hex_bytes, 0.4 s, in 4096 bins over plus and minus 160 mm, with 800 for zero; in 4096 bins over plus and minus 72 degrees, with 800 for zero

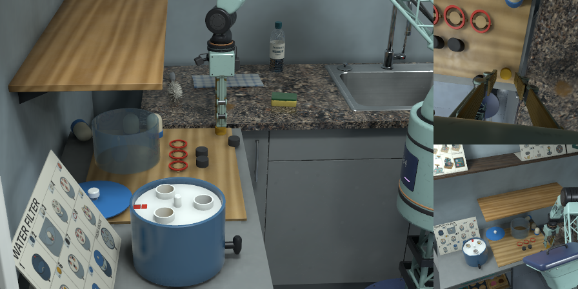R 18 883 1992, 0 100 0, -5 0 100, 54. Camera 946, 0 45 90, 100 0 0

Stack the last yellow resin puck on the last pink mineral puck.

808806931800800800B0C
